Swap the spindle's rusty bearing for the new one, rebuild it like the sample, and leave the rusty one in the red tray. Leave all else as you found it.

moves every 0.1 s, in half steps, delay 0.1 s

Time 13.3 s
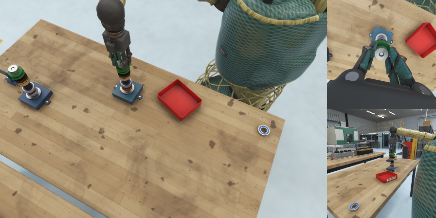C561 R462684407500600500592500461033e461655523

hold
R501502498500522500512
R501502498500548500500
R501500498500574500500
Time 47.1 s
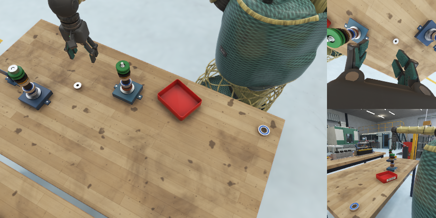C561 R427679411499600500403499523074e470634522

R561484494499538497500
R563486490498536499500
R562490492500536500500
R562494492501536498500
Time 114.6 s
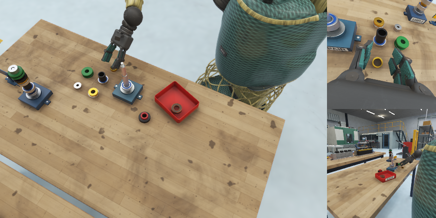C561 R441726440451564441422500563053e483653588

R502524501
R503514499
hold
R500500500
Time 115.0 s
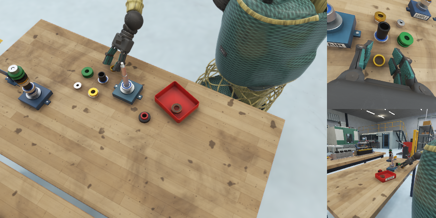C561 R441731441451564440422500563053e482655588

R500500500500500500460
R500500500500500500460
R500500500500500500460
R500500500500500500490
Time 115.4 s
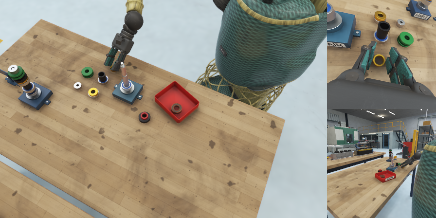C561 R441731441451564440422500563033e482656588

R501500498500500500490
R501500498500500500490
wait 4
R500486500e504498506
R500468500e508488506
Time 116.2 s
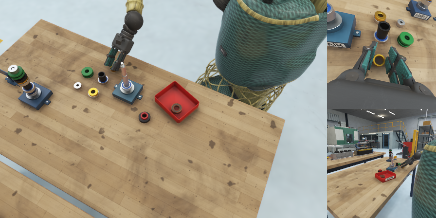C561 R441731441452564440422500563033e482656588

R500442500e516470507
R501418498e524454506
R504400495e528446506
R505392493e530444502
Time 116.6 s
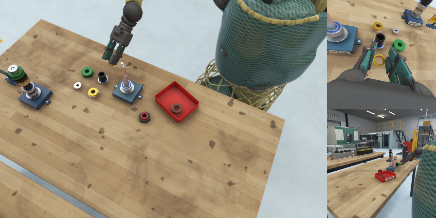C561 R441717441452564440422500563033e485650589

R506390487e528444497
R511390481e525444489
R517394470e520444480
R522400459
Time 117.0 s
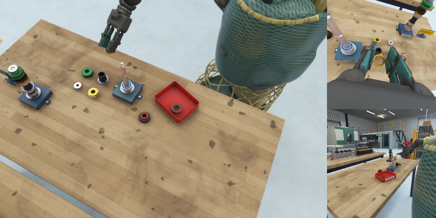C561 R443693438452564440422500563033e491638589

R530412446
R536424433
R545444422
R549464412
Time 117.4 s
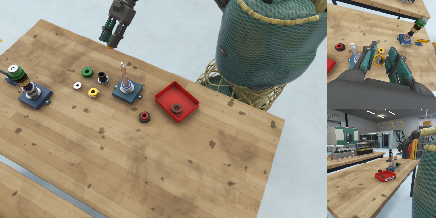C561 R450675425452564441422500563033e493624579

R548488414
R544506423
R531518450
R515520476
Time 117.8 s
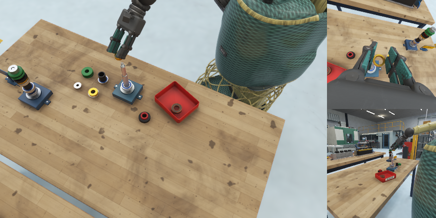C561 R460674408451564441422499563033e492614561

R505512493
hold
R500500500
hold
R500502500
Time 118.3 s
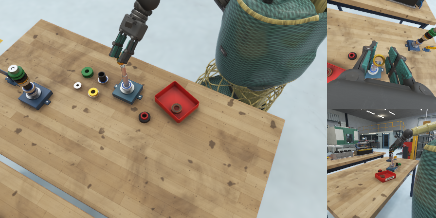C561 R461676406452564440422500563033e491613557

R502512501
R502528501
R500546500
R500560500
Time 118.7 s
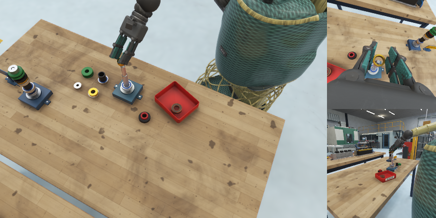C561 R462679406452564440422500563033e490614557

R500574500e470534489
R500584500e464542487
R500590500e462544483
R502588501e462546483
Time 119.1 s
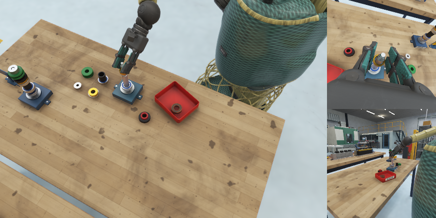C561 R461695406451564440422500563033e484621554

R500582500
R500572500501500498500
R500548500
R500528500
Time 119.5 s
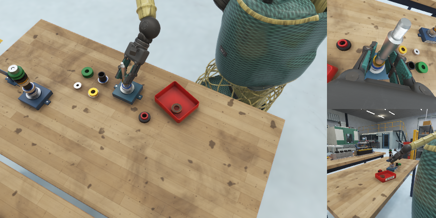C561 R461712406451564440422500563033e477630551

R502512501
hold
hold
R500502500501500498517
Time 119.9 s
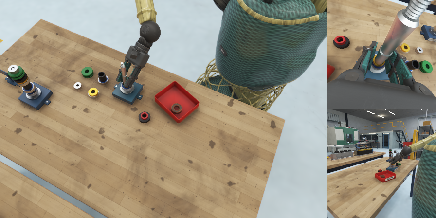C561 R461716406451564440422500563033e475633550

hold
hold
hold
R502498501
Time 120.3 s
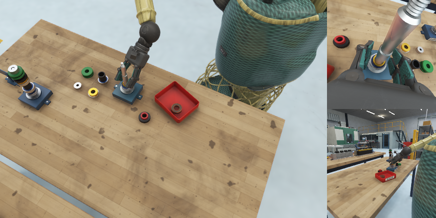C561 R461716406452564440422500563050e475633550

R508498508
R516498518
R530496537
R541494551
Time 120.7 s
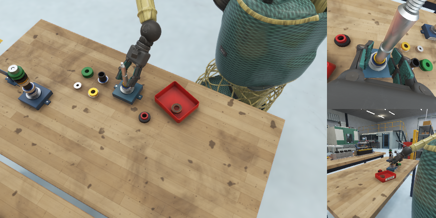C561 R463716408452564440422500563050e475633552

R532492556
R511492549500500500518
R477492533
R444490519
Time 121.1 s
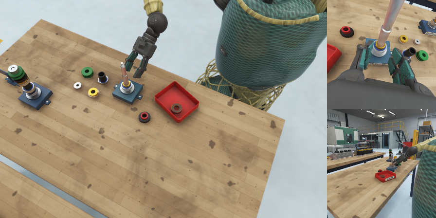C561 R469714419452564440422500563050e479633564

R418486508
R404486504
R401488502
R402490501
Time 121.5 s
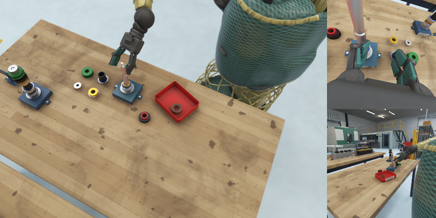C561 R453712422452564440422500563068e482634569

R410500500
R423512501
R452518501
R478520499
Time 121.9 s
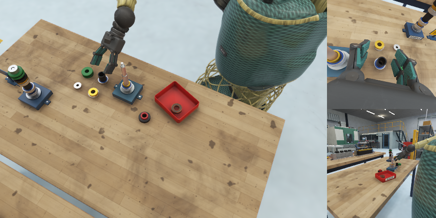C561 R433712422452564440422501563068e481634568

R496512500
R500504500
hold
hold
